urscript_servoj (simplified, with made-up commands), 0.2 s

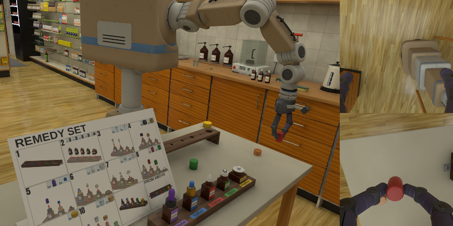R joints 55 111 -108 83 -40 17 -87, 36 -697 149, 0 0 -100, -91 41 0, 19, tips 0 -20 145, 0 15 146. L joints -26 147 34 114 -59 40 -114, 344 322 418, 0 0 -100, 0 -100 0, 126, tips 0 75 146, 0 -74 147. Torso joints 687. Base. Camera -1019 -835 547, 81 48 -33, 53 -85 6
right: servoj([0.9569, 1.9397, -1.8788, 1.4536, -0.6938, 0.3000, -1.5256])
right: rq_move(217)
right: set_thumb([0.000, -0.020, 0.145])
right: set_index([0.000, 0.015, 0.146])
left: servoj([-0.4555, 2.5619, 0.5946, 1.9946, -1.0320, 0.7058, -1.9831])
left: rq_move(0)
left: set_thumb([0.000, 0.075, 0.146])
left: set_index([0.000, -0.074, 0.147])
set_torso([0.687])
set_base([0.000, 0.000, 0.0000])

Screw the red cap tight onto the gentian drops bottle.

right: servoj([0.9114, 1.9610, -1.8970, 1.4666, -0.6345, 0.3209, -1.6866])
right: rq_move(247)
right: set_thumb([0.000, -0.005, 0.139])
right: set_index([0.000, -0.007, 0.136])
left: servoj([-0.4566, 2.5619, 0.5944, 1.9944, -1.0313, 0.7047, -1.9831])
set_base([0.000, 0.000, -0.0003])
